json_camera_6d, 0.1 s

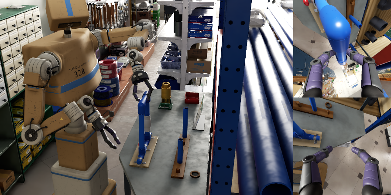R -143 216 1609, 61 79 3, -18 18 -97, 50, tips 0 -34 146, 0 33 146. L -10 8 1754, 21 95 -23, 90 -28 -34, 21, tips 0 17 145, 0 -21 146. Base. Camera 1899, -1 -91 -41
{"right": {"position": [-0.143, 0.216, 1.609], "rotation": [0.768, -0.587, -0.255, -0.182, 0.181, -0.966], "gripper": 0.050, "thumb": [0.000, -0.034, 0.146], "index": [0.000, 0.033, 0.146]}, "left": {"position": [-0.010, 0.008, 1.754], "rotation": [0.387, 0.137, 0.912, 0.897, -0.283, -0.339], "gripper": 0.021, "thumb": [0.000, 0.017, 0.145], "index": [0.000, -0.021, 0.146]}, "base": [0.000, 0.000, 0.000]}

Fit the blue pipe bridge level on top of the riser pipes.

{"right": {"position": [-0.143, 0.216, 1.609], "rotation": [0.769, -0.587, -0.254, -0.182, 0.180, -0.967], "gripper": 0.050, "thumb": [0.000, -0.034, 0.146], "index": [0.000, 0.034, 0.146]}, "left": {"position": [-0.010, 0.013, 1.755], "rotation": [0.388, 0.138, 0.911, 0.897, -0.284, -0.339], "gripper": 0.006, "thumb": [0.000, -0.012, 0.130], "index": [0.000, 0.021, 0.121]}, "base": [0.000, 0.000, 0.000]}
